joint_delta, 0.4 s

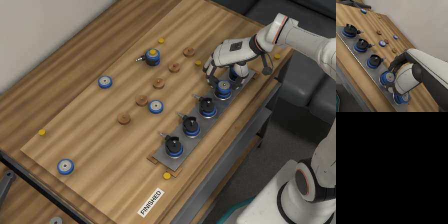R joints 33 -4 125 30 56 -104, 494 -131 82, 1 0 -100, 88 47 0, 48, tips 21 32 177, 34 101 178, 9 102 178, -14 61 79, -31 60 72. Torso joints 379. Base. Camera 5 650 1190, 40 -41 -82, -72 -69 -1

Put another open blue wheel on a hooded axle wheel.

R500499498497502503512t501494500i500506500m500505500r500495510l501497508
